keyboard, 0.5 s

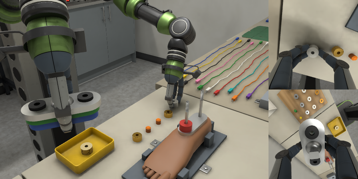R -119 216 333, -2 100 4, -31 -5 95, 30, tips 0 -24 145, 12 23 145, -12 23 146. L 120 444 749, 2 100 3, -46 3 -89, 23, tips 0 20 145, 12 -19 146, -12 -20 146. Base. Camera 464, -2 47 88, 100 4 0

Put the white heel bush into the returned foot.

R> x15 L> r31 x15
